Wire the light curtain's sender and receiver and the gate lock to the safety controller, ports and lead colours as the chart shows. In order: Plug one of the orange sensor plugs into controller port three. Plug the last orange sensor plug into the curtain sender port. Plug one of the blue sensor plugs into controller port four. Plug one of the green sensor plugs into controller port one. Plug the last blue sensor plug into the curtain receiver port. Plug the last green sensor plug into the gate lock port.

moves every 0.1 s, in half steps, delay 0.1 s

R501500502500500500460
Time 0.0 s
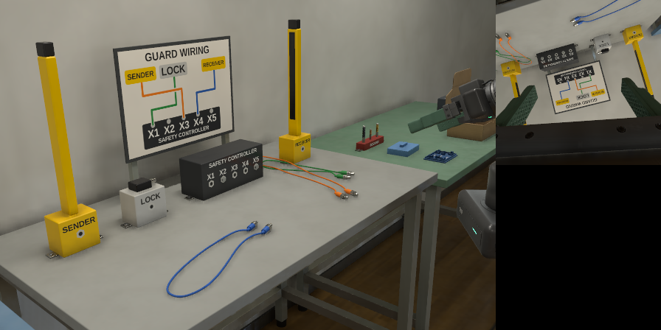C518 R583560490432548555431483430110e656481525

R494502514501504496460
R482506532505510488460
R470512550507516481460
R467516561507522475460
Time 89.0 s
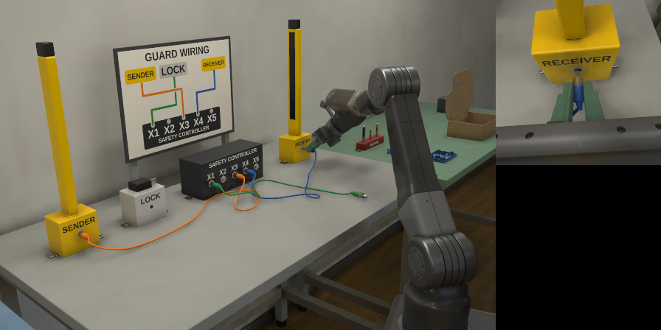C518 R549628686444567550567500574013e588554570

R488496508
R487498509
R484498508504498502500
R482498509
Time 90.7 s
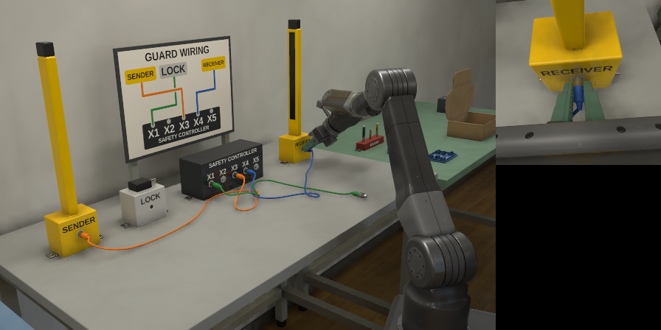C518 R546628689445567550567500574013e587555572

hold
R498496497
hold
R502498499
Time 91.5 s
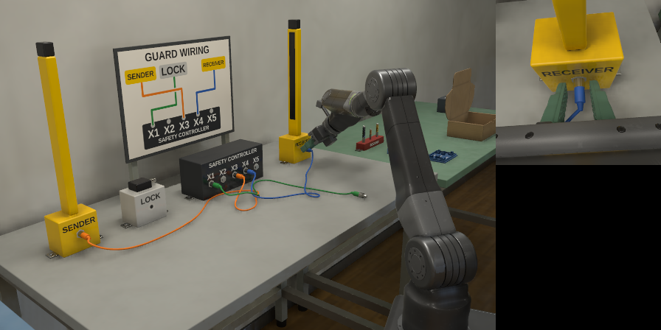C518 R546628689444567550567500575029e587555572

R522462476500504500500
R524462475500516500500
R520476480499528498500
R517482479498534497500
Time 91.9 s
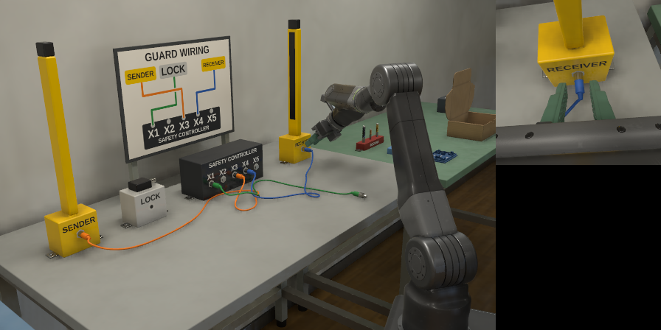C518 R550622685449567554572500569029e589551566

R518484476496538498500
R517486475497538499500
R516488473499538498500
R517490472498538497500
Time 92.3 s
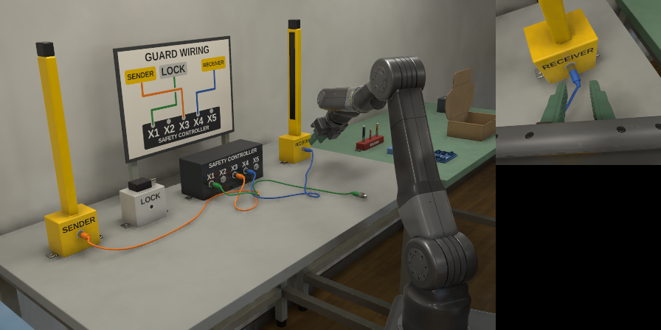C518 R554619679468569565590500544029e587546555

R516492470497540499500
R515494471497540499500
R513492470497538499500
R515494468497538499500
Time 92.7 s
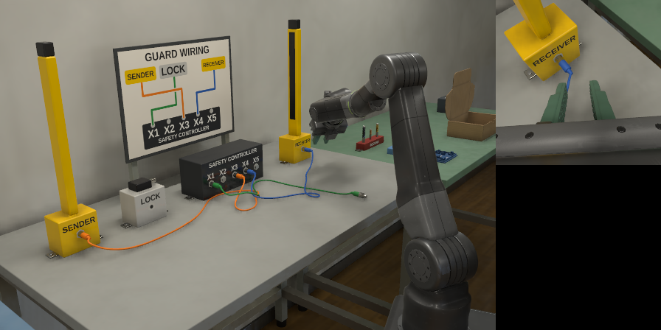C518 R558617673488571570599500517029e585543549

R514496467497538499500
R514496467498540501500
R513498465498540501500
R515500464497538499500
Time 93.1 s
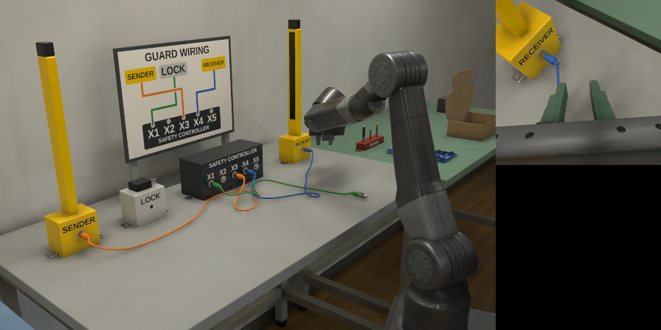C518 R560617667508572569599500488029e584542546

R513500465497538499500
R513500465498538501500
R510500465498538501500
R511500462497538502500
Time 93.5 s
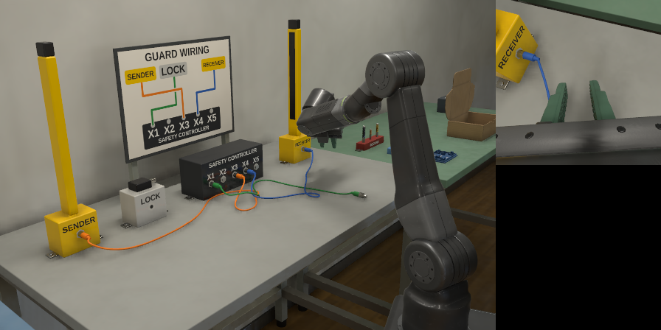C518 R563617659527573563592500461029e581542544

R509502463497538502500
R511502462497538502500
R509502463496538501500
R511502462498540501500
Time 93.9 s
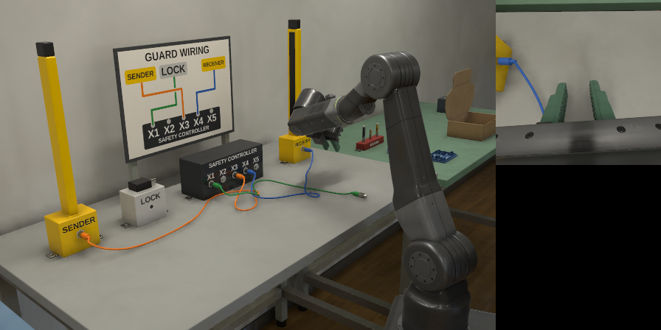C518 R565618651542575551577500436029e579543545

R509502463498538501500
R508502461497538502500
R508502461497538502500
R508502461498538501500
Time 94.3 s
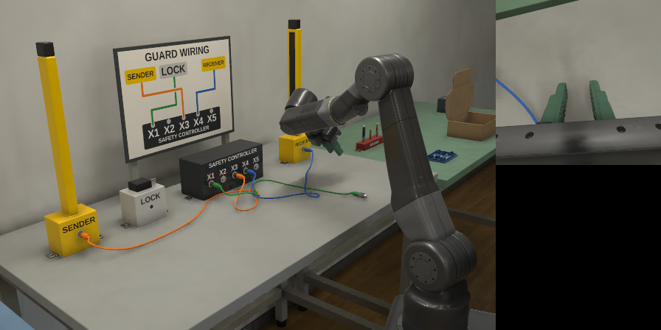C518 R567619644553577536556500417029e576544546

R508502458499538503500
R507502460499538503500
R507504460498538504500
R506506462498538504500
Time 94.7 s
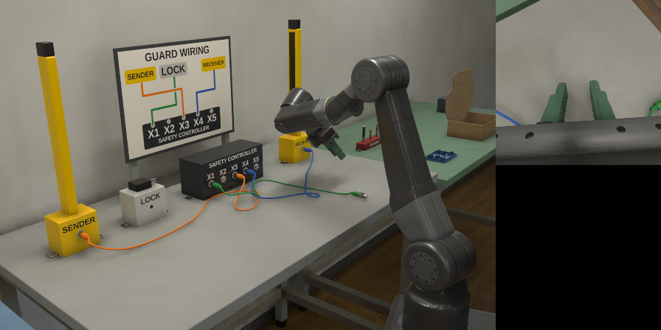C518 R568620635559578519531500405029e574545547

R506504462499538503500
R505504461498538501500
R505506461499538503500
R505506461499538503500
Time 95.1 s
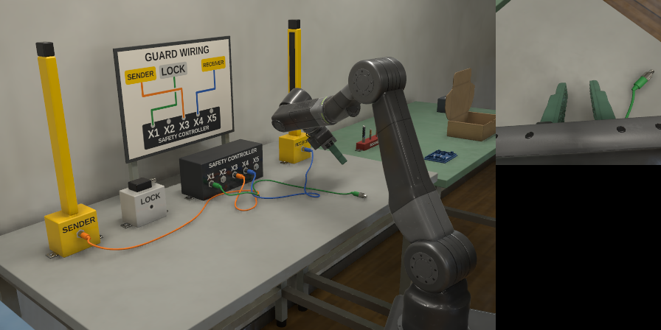C518 R569621628561579504506500400029e573546549

R505506461499538503500
R503506462499538503500
R503506462501540504500
R503508462502540503500
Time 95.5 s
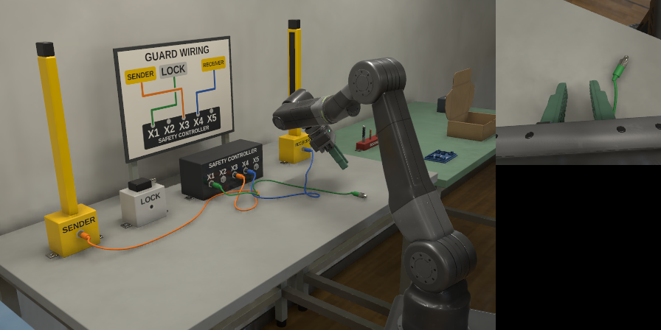C518 R570623620557581485474500403029e574546550

R503510462501538502500
R502510463499538503500
R500510464501538504500
R501508466502534503500
